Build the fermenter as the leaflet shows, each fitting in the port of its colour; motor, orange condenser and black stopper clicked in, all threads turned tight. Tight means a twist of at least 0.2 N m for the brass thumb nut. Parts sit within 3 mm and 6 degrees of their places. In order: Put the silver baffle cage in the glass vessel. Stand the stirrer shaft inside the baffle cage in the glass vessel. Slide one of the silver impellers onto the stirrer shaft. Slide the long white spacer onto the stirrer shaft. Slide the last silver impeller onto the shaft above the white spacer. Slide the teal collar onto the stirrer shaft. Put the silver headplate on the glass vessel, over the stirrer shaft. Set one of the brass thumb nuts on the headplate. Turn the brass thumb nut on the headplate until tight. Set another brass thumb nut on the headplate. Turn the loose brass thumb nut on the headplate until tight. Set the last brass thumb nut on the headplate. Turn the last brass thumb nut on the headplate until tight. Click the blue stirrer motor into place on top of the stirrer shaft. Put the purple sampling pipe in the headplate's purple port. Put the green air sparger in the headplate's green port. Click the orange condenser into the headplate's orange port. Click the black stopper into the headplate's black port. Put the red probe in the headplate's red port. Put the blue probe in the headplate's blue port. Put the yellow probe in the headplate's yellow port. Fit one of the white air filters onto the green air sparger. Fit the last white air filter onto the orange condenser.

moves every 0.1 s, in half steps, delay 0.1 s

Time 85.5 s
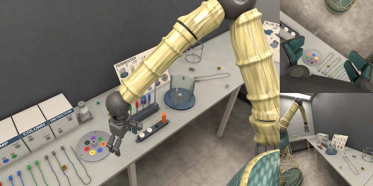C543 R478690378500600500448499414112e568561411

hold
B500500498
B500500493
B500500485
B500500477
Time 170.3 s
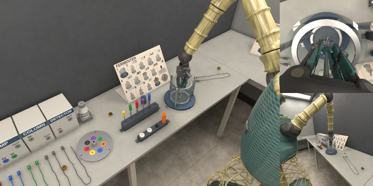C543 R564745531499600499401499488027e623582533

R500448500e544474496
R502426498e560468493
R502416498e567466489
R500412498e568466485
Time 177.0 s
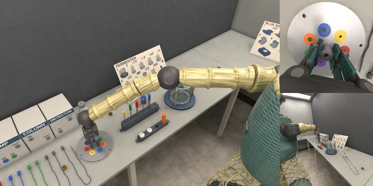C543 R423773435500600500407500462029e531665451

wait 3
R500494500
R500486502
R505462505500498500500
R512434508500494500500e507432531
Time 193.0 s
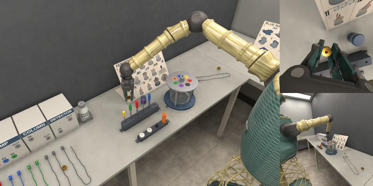C543 R476750512499600500600501500022e577631533

R589456542500494498500e585464551
R589456542e588468548
R589458544499496496500e592472545
R589458542500494498500e595476543
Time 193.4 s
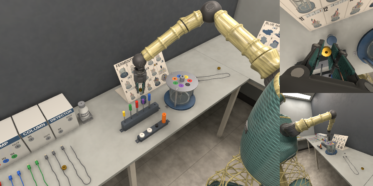C543 R496741521499600500600501504022e597623544

R589458542502494498500e597482540
R589458542502494498500
R589460544500494498500
R591462543500494498500
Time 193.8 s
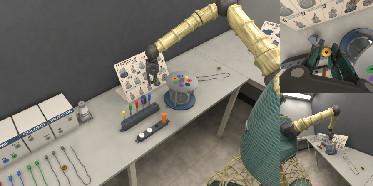C543 R516732530499600500600501509022e619618553

R591462543e611508531
R585466541502496498500e606518528
R578472536502494498500
R562478529
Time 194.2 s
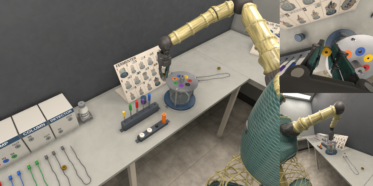C543 R535724538499600500599501512022e644620560

R541484520500498498500
R521492510
hold
hold
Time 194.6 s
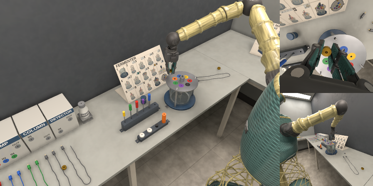C543 R545721543500600500599500514022e657623562

hold
R510504518
R518512537
R519520541e526526509
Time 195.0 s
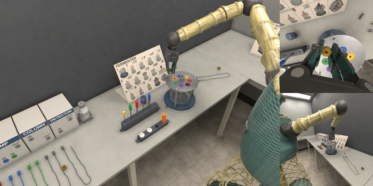C543 R546721544500600500599500514022e658624562

R516524533e516524507
R508524517e503514503
R502522502e494508501
R499522496e492506502
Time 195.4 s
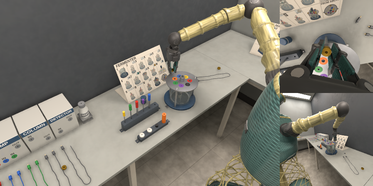C543 R549727552500600499599500514022e662628564

R499522496
R500516500
hold
hold
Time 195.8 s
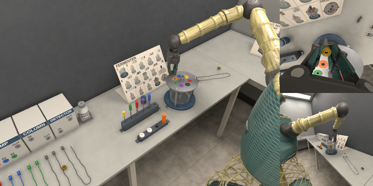C543 R550731551500600500599500514022e660629564

R500500500502542500500
R500500500502584500500e495490497
R500500500500598500500
R500500502500600500500e495490497
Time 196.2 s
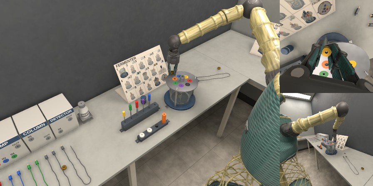C543 R550731551500600500599500484022e660628563

R500500502502600500500
R500500500502600500500e493486495
R498500500502600500500
R500500502502600500500e493486495
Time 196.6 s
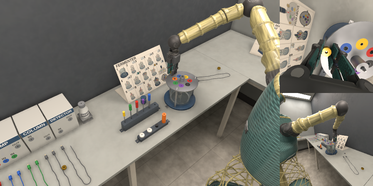C543 R550731551500600499560499420022e659626563

R500500502502602500500
R500500502502604500500e492482493
R498500502502604500500
R498500502502604500500e490478492
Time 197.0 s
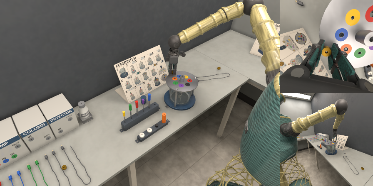C543 R549731551500600499487499401022e658622562

R498500502502604500500
R500500502502604500500e488476490
R500500502502606500500
R500500502502606500500e485474489
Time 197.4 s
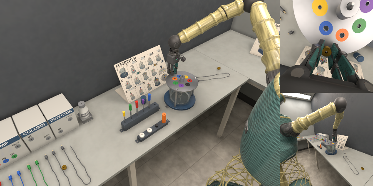C543 R549731551499600499421499439022e656617560

R498500502502604500500
R498500502502604500500e480466484
R500498502502604500500
R500498502500604500500e477464480
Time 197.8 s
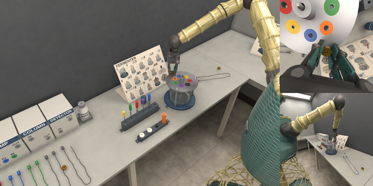C543 R549731551499600500401499514022e652611557

R500498502502578500500
R500498502502536500500
Re498500500
hold
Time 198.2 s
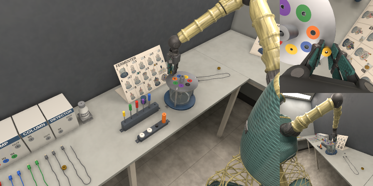C543 R549731551499600500423499564022e649605554

R501498504500498500513
hold
hold
hold
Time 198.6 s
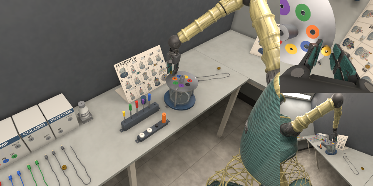C543 R550731552499600500423500564036e650606555

hold
R499498496500472500500
R499500496500430500500e513522512
R500500498500404500500e518534517
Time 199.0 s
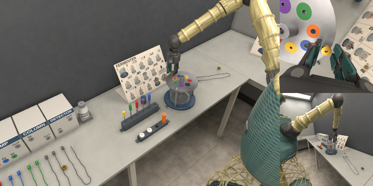C543 R549731551499600500418500557035e650606555

R502500500500398498500e520536518
R500500500500396500500
R500500498500396500500e515530513
R500498498500396500500
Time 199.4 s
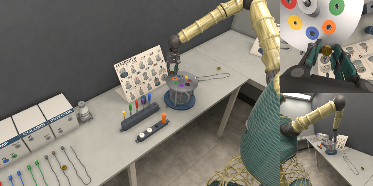C543 R549731552499600500401499485035e654614558

R500500498500398500500e513528512
R500500498500398500500
R500500498500396500500e508524508
R500498498500396500500
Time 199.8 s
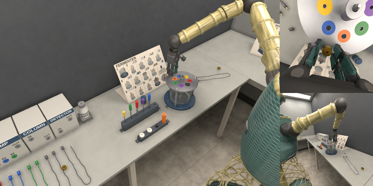C543 R549731552500600500441499419035e657619561

R502500498500396498500e506520507
R500500498500396500500
R500500498500396500500e508518507
R500498498500396500500
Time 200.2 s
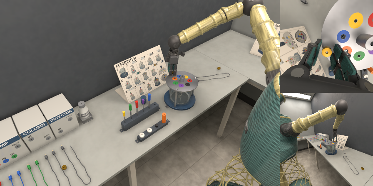C543 R550731552500600500516500401035e658624562

R500498498500396500500e505516505
R500498498500398500500
R500500498500398500500e503514503
R500500498500396498500
